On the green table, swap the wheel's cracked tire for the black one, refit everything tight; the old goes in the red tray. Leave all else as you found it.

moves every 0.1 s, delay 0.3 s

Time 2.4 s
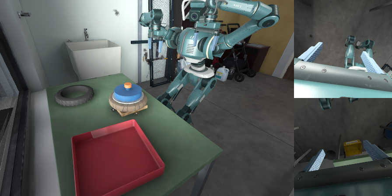C531 R517558514500600499556499417110e498515586 L580542461500600499445500583110e655501461

hold
R500498500 L500498500
R500491500e500491500 L500491500e500491500
R500483500e500482500 L500483500e500482500
R500476500e500477500 L500476500e500477500
R500473500e501477500 L500473500e499477501
R500475500e501478500 L500475500e499478501
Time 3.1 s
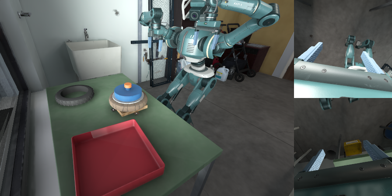C531 R517554514500600499556499417110e498511586 L580538461500600499445500583110e655497461

R501480500e500480500 L500480500e500479500
R500480500e500479500 L500480500e500479500
R500481500e500480500 L500481500e500480500
R500486500e499482500 L500486500e501482498
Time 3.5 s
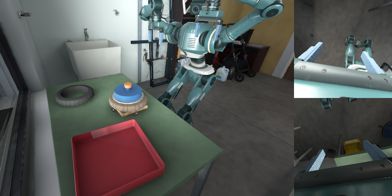C531 R517544514500600499556499417110e498502586 L580528461500600499445500583110e655487462

hold
L500500500
hold
hold
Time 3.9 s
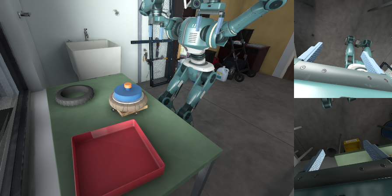C531 R517538514500600499556499417110e498495586 L580522461500600499445500583110e655480461

hold
hold
B503502500
B507506501
B512511502
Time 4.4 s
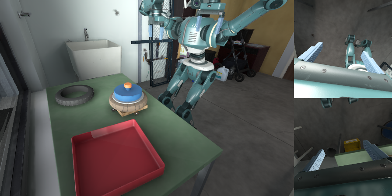C531 R517538514500600499556499417110e498495586 L580522461500600499445500583110e655480461

B516515504
B520519504
B524522505
B529525505
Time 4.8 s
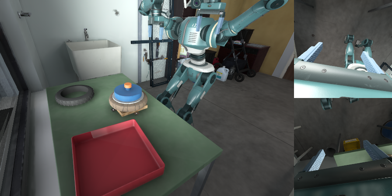C531 R516538509500600499556499417110e496495579 L580522456500600499445501583110e654480456

B532529506
B535532506
B537534507
B539535508
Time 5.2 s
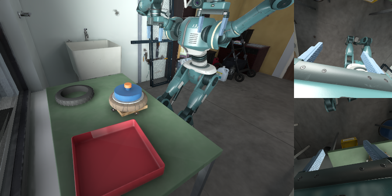C531 R513538493500600499557499418110e492495562 L578522442500600499443501582110e652480441

B541537508
B542538508
B543539508
B543539508
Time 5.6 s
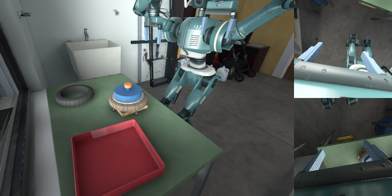C531 R510538470500600499559499419110e487495538 L575522420500600499441500581110e650480420

B543538508
B541537508
B540537508
B539536507
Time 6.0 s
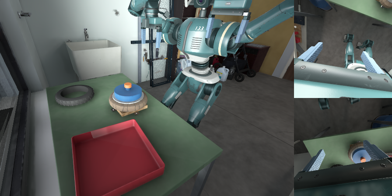C531 R506538443500600499561499421110e482495510 L573522394500600499440500580110e647480397

B537533507
B533530506
B530527506
B527524505
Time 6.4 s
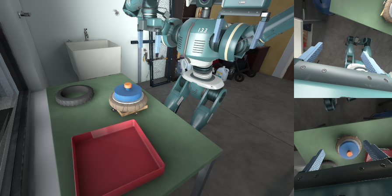C531 R504538418500600500563499422110e478495485 L571522371500600499438500578110e645480376

B524521504
B519517503
B515513503
B510509502
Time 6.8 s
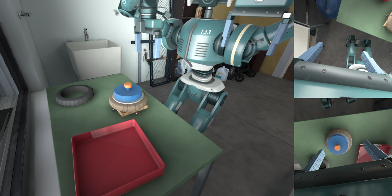C531 R502538400500600500564499423110e475495468 L570522354500600499436500577110e644480361

B505505501
hold
hold
hold
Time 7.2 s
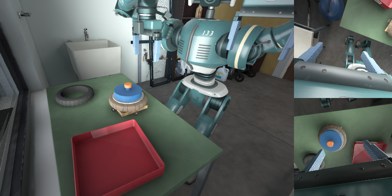C531 R501538392500600500565499424110e474495461 L570522346500600499436500577110e644480355

hold
hold
hold
hold
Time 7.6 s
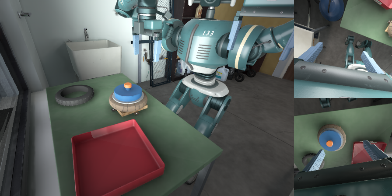C531 R501538392500600499565499424110e474495461 L570522346500600499436500577110e644480355

L501500499
L503500498500499500500
L506501496500497501500
L509502494500496501500e509505502
L512502492500495501500e512506503
L514503491500494502500e515508503
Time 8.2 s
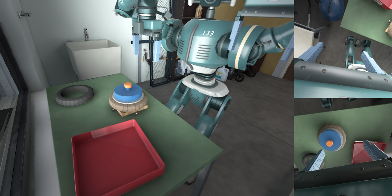C531 R501538392500600499565499424110e474495461 L571522345499600499434500575110e646481355

L517504489501494503500e517512503
L519506488501493503500e518514503
L520509489502492502500e519517502
L520511490502492502500e519519501
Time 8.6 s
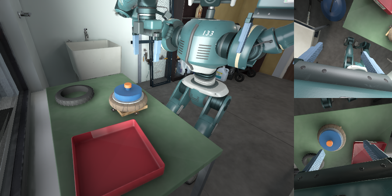C531 R501538392500600499565499424110e474495461 L577523341496600499428498570110e652485356

L519513490503493503500e519523500
L518516491503494503500e518525499
L516519493504494503500e516527498
L512521495504495503500e513530496
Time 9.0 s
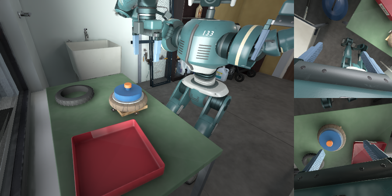C531 R501538392500600499565499424110e474495461 L586528337491600502421492561110e660494357

L508522497504497503500e509531494
L504523498505499502500e505530492
L500523500505500501500e502530490
L496523502504501501500e497529488
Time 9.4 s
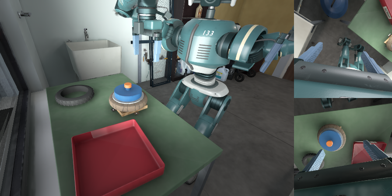C531 R501538392500600499565499424110e474495461 L592536334486599507418484554110e666507355

L491522504503502501500e494527487
L488520505502504500500e489526484
L486518506501505499500e486522483
L484515507500506499500e484517484
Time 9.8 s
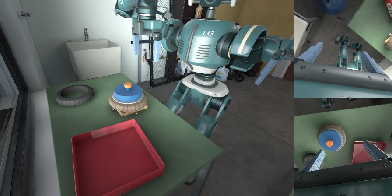C531 R501538392500600499565499424110e474495461 L590546335483598514419479554110e666519351

L483513507499507498500
L483511507498507498500
L484509507497507497500e481507486
Re500498500 L485506506496507497500e481502487
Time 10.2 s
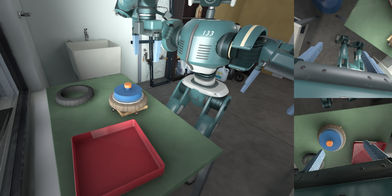C531 R501538392500600499565499424110e474495461 L584553338486598516423480561110e659527344

Re501499500 L486505505495506497500e482498489
L487503505494506497500e482497491
L489501504495506497500e484496492
L491501503495505497500e485495493
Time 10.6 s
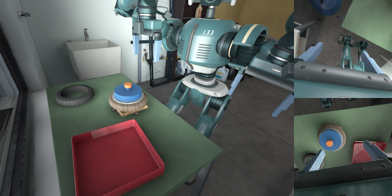C531 R501538392500600499565499424110e474495461 L577556340492599512429486569110e651529338

L493501502495504497500e488493495
L494500502496503497500e490494495
L496499501496502498500e491494497
L497500500497502499500e495497498
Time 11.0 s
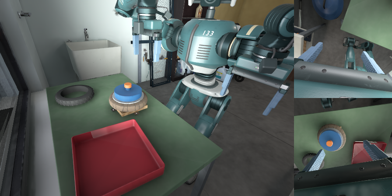C531 R501538392500600499565499424110e474495461 L573557342497600504434495575110e645526334

L498500500
hold
L500500500500500499500
hold
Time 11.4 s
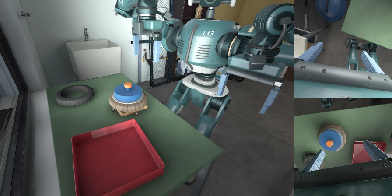C531 R501538392500600499565499424110e474495461 L572557342499600500436499577110e642525333

hold
R495507503500500500493
R489516506
R478529512500500500493
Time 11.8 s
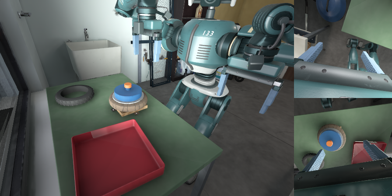C531 R501538392500600499565499424110e474495461 L571557342500600500436500577110e642525333

R470540516
R467545519501500500493
R468544519
R476533514500500500493
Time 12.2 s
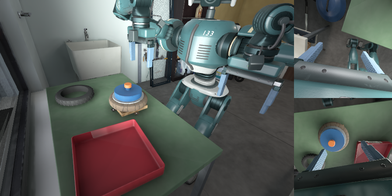C531 R493549396500600499565499424098e469501467 L572557342500600500436500577110e642525333

R484521509
R493510504500500501493
L500500500
R500500500500500500493
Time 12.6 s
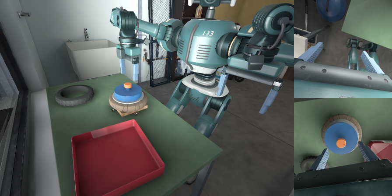C531 R482564402500600500565499424084e463510475 L571557342500600500436500577110e642525333

hold
R500499500500500500493
hold
R500500499500500500493
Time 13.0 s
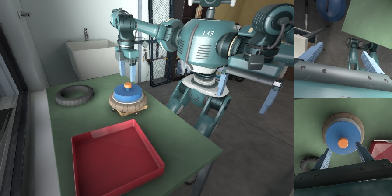C531 R481565402500600500565500424070e463510475 L571557342500600500436500577110e642525333

R500505500
R501510500500500500493
R501516500
R501520500
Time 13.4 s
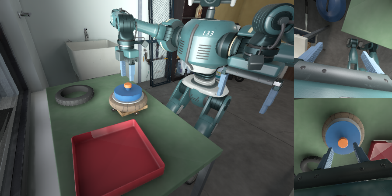C531 R481565402500600500565500424056e463510475 L571557342500600500436500577110e642525333

R501518501
R500512500
R500507500e500500500
R500502500500500500497
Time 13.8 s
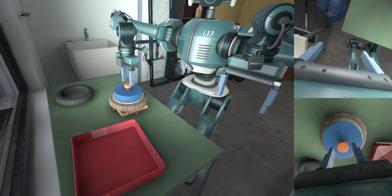C531 R482573402500600500565500424049e462514475 L571557342500600500436500577110e642525333

R500499500500500500497
R500500500500500500493
hold
R500500500500500500493
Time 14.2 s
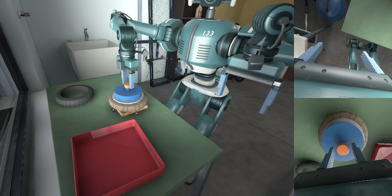C531 R482574402500600500564500424046e462514475 L571557342500600500436500577110e642525333

hold
R500500500500500500493
hold
hold
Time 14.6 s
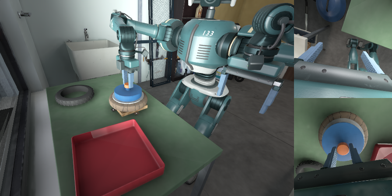C531 R482574402500600500564500424034e462514475 L571557342500600500436500577110e642525333

hold
R501496499500500500493
R501492499500500500504
R501487499
R500486500
R499481500
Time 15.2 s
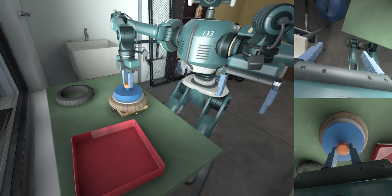C531 R482573402500600500564500424032e463513475 L571557342500600500436500577110e642525333

R497478502500502500500
R492486507500506500500
R485499513500512500500
R474513522500520500500
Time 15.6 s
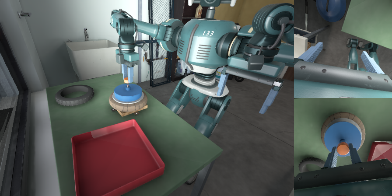C531 R481565403500600500564500423032e463510475 L571557342500600500436500577110e642525333

R466522529500526500500e494510533
R462529532500529500500e495512535
R462532532500529500500e497513532
R463536531500529500500
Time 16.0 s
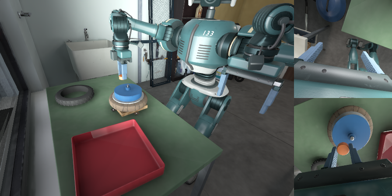C531 R471569411500600500540500409032e461512486 L571557342500600500436500577110e642525333

R465537530500528500500
R467537528500526501500
R470535525501523501500
R479530518501516500500
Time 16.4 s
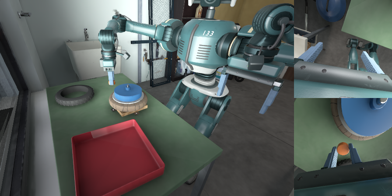C531 R455584424501600500499500400032e460519498 L571557342500600500436500577110e642525333

R488525510500509500500
R495517503
R499511501
hold
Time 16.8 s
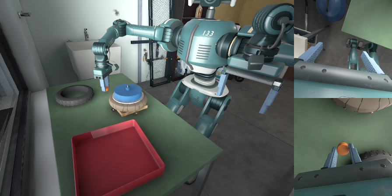C531 R445597432501600500474500404032e460525503 L571557342500600500436500577110e642525333

hold
hold
hold
R500500500500500500513
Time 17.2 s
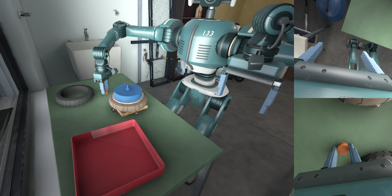C531 R445600432500600500473500404032e460526503 L571557342500600500436500577110e642525333

hold
hold
hold
hold
hold
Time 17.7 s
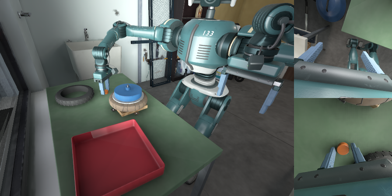C531 R445600432500600500473500404045e460526503 L571557342500600500436500577110e642525333

R500493499
R501483499500501500493
R503471497500504500500
R509464493500509500497e501484497
R520464483500520500500e500482488
R531468473500532500500e500481480
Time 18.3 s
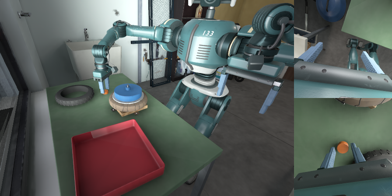C531 R445595432500600500472500404038e460524504 L571557342500600500436500577110e642525333

R538470468500539500500
R540471467500541500500
R542473465500543500500
R542477465500544500500
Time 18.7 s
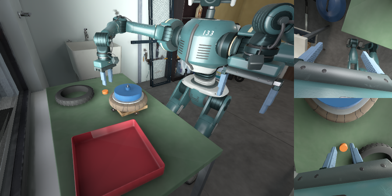C531 R455580423500600500441500419037e460516496 L571557342500600500436500577110e642525333

R538483467500540500500e508481464
R533489472500535500500
R522498482500524500500
R511504491499512500500
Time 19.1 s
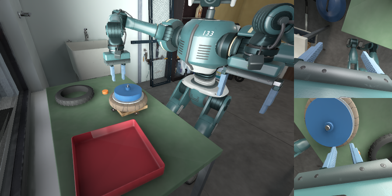C531 R473570409500600500405500469037e463508481 L571557342500600500436500577110e642525333

hold
R500502499500501500500
R500500500
R500500500
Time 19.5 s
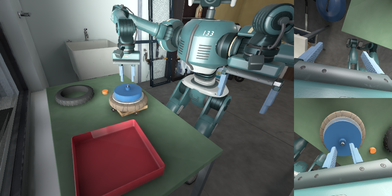C531 R482569402500600500400500498037e465506475 L571557342500600500436500577110e642525333

R500501500
R499505500
R499511500
R499517500
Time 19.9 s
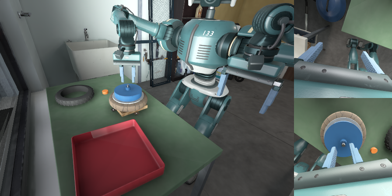C531 R482569402500600500400500499037e465506475 L571557342500600500436500577110e642525333

R500520500
R500517500
R500511500
R500506500
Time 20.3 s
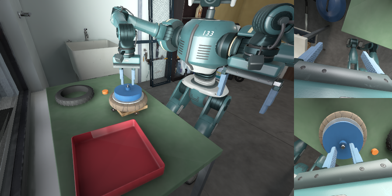C531 R481574402500600500400500499037e464509474 L571557342500600500436500577110e642525333

R500504500
hold
R500501500
hold
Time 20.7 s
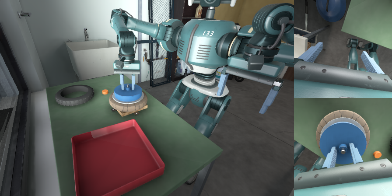C531 R481579402500600500400500498037e463511474 L571557342500600500436500577110e642525333

hold
R500500500
R500499500500500500493
hold
R500499500500500500493
hold
R500500500500500500493
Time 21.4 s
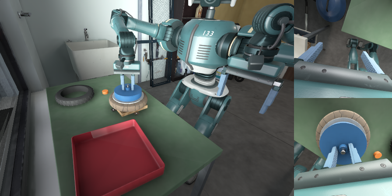C531 R481579402500600500400500498030e463511474 L571557342500600500436500577110e642525333

hold
R500500500500500500493
hold
R500500500500500500493
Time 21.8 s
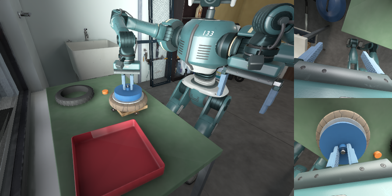C531 R481579402500600500400500499022e463511474 L571557342500600500436500577110e642525333

R500500500500500500504
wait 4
R500494500
R500487500
R500474500
R499465501500501500500
R496468509500507500500
R494477521500514500500e501486523
